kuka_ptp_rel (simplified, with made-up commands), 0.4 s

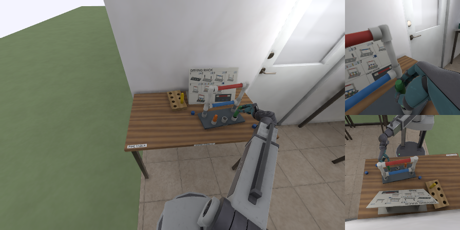R joints 30 86 91 49 -44 3, 730 -226 136, 48 61 -64, 78 -62 0, 21, tips 15 29 122, 24 65 123, 6 65 123, -8 29 64, -17 31 56. Torso joints 561. Base. Camera 32 180 776, 67 8 -74, 12 -99 0

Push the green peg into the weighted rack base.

PTP_REL {A1 -0.22, A2 0.07, A3 0.5, A4 -0.67, A5 0.23, A6 0.20}
GRIP(5.9)
